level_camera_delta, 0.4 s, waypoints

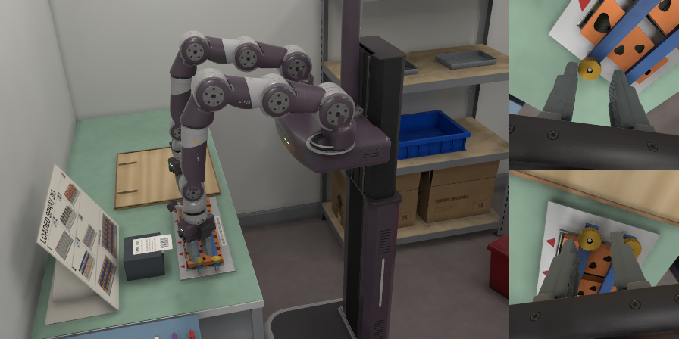R -284 957 1648, 1 100 0, 78 -1 63, 36. L -207 956 1263, 0 100 0, 74 0 67, 36. Base. Camera 1031, -3 48 88, 100 5 0

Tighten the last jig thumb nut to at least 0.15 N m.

R494500500499420500500 L495501499500420500500 B500500500
